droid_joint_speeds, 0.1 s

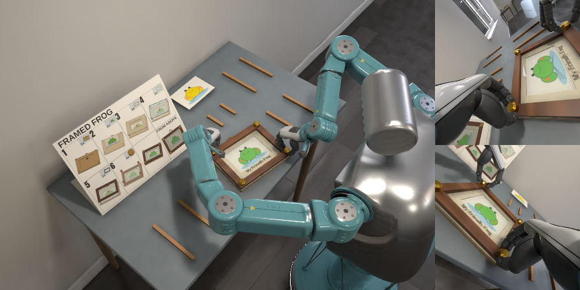R joints 118 8 -105 128 64 -94 129, 409 -7 51, 0 0 -100, 99 -14 0, 23, tips 16 28 124, 23 65 125, 7 67 125. L joints 104 41 -94 79 112 -55 -37, 613 166 50, 0 1 -100, -38 92 1, 24, tips 14 -28 124, 24 -67 125, 7 -66 125. Torso joints 190. Base. Camera 43 808 1234, 39 -46 -80, -77 -64 -1

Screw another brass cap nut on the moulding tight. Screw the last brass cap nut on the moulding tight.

[0.02, 0.56, -0.13, 0.29, -0.55, 0.89, -1.33, 0.65, -0.006, -0.010, 0.000, 0.000, 0.000, 0.000, 0.000, 0.000, 0.000, 0.40, 0.15, -0.55, 0.76, -1.40, 0.53, 2.66, 0.65, 0.000, 0.013, 0.005, 0.000, 0.000, 0.000, 0.000, 0.000, 0.000, 0.001, 0.000, 0.000, 0.00]
